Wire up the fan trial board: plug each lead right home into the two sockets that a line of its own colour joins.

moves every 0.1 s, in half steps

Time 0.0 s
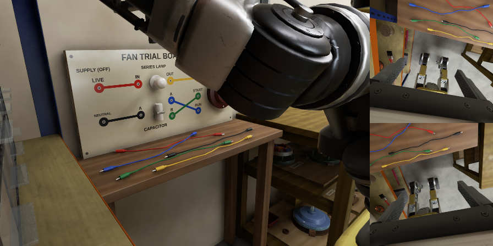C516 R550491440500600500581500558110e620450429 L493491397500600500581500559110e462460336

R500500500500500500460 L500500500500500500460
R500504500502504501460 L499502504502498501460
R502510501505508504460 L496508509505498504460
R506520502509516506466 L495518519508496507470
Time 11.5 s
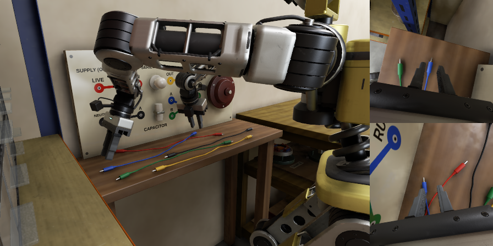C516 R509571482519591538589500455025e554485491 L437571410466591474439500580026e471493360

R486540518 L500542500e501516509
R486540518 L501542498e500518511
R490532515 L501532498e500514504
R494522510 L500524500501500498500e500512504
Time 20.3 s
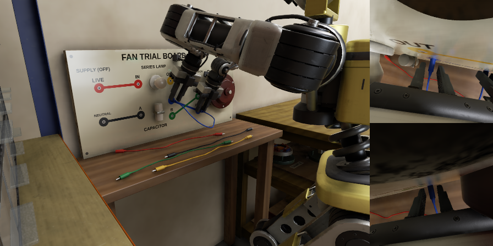C516 R514559504463589525580517557026e599487512 L487541481455587520578527556026e497482401

R515486482498498499500 L533474466501498498500
R527478470 L528478468503496499500
R533474466 L514486469503494499500
R524480473500502500500 L500496457503488497500
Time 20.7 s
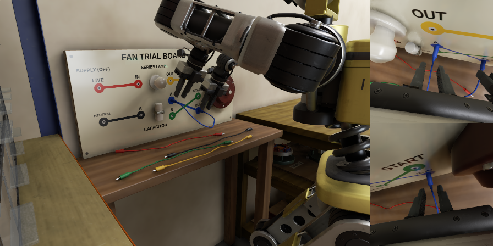C516 R520554498462589525580518558026e604486512 L492537474455587521576525559026e494476396

R513488484501508498500 L484504438504482495500e470478456
R512494481501516498500 L462518427506476496500
R517492474501524496500 L442532428508474497500
R521494468501530496500 L429542434510472495500
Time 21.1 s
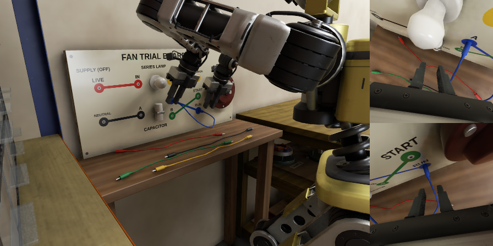C516 R523553493468590530587516546026e602484511 L483541459455587517565519573026e486474385

R521494463501534496500 L422544441510472495500
R522496461501536496500 L417544448510472497500
R524498460502536494500 L414544456509472499500
R522502459502536494500e446480485 L412546461509472499500
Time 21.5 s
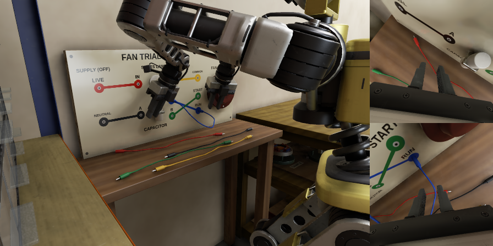C516 R528552485480590538597512522026e592481510 L465551449453587514549512586026e478479375

R522502459501536496500e443482480 L410546467509472499500
R522502459500538496500 L408548470509472499500
R522504459500538496500 L411550474511472500500
R522506461500536494500 L424552481510472502500
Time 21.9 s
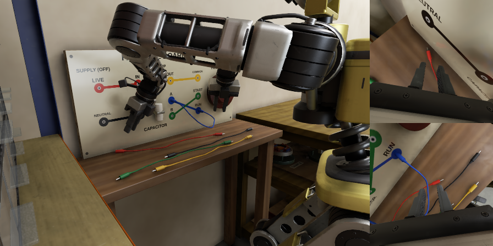C516 R532553476494590543599509495026e581479506 L446562443451587510530505595026e475487370

R522506461500536496500 L439548487510472502500
R522506459498536495500 L462538494508478501500
R522508459498536495500 L483528495506486502500
R522510461498536495500 L496514499
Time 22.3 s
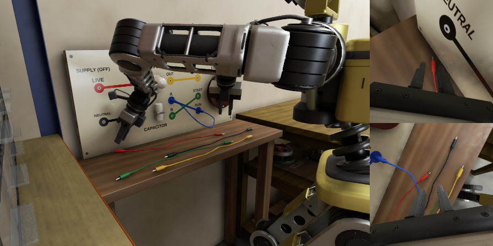C516 R537554468508591542595505469026e571479501 L439569441449586508516501599026e474494371

R522512461500536496500 L500504500502498501500
R520512461498536495500e469502481
R520514461497536497500e472506483 L500500500
R517516468497536497500
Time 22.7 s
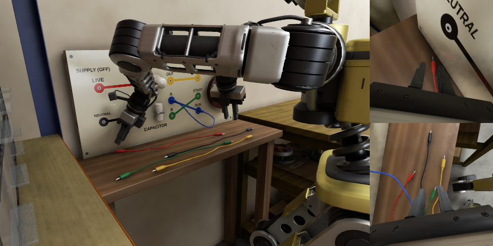C516 R541557459522591536584502445026e564481498 L439569441449586508515500599026e474494371

R514518475497534497500
R508516484497528497500
R504512491499518497500
R501508496500508500500
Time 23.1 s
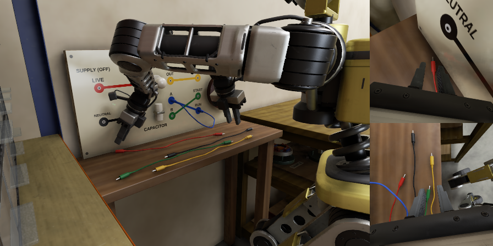C516 R543560456530591531572500431026e562484497 L439569441449585508516500599026e474494371

hold
hold
hold
L500506500500506496500
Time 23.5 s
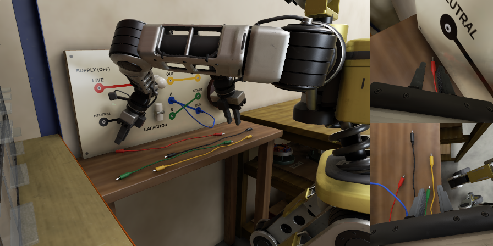C516 R543560456529591531572500431026e562484497 L439569442449586508516500599026e474494371

L500514500497514490500
L499526502496516488500
L498534506496516488500
L494538510497512490500
